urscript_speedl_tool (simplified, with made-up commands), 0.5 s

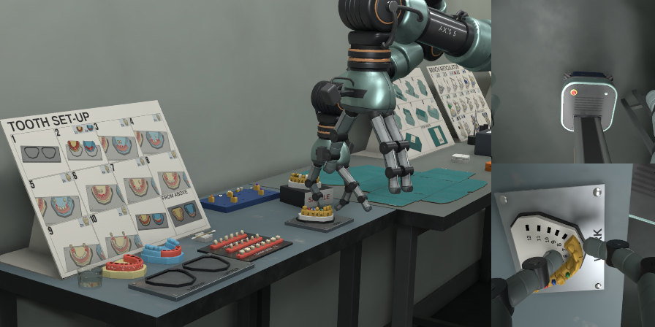R 191 426 1747, 0 100 1, 81 0 -59, 60, tips 0 -18 145, 12 17 146, -12 102 129. L 174 233 1148, 0 100 0, -56 0 83, 126, tips 0 75 145, 12 -74 147, -12 -74 147. Base. Camera 1293, 0 19 98, 100 -2 0

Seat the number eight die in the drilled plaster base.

right: speedl(in_tool([-0.005, -0.028, -0.037, 0.00, 0.00, 0.38]), a=5)
right: rq_move(131)
right: set_thumb([0.000, -0.002, -0.001])
right: set_index([0.000, 0.000, 0.000])
right: set_middle([0.000, 0.000, 0.000])
left: speedl(in_tool([0.000, 0.000, 0.000, 0.00, 0.00, 0.00]), a=5)
left: rq_move(0)
left: set_thumb([0.000, 0.000, 0.000])
left: set_index([0.000, 0.000, 0.000])
left: set_middle([0.000, 0.000, 0.000])
set_base([0.000, 0.000, 0.000])
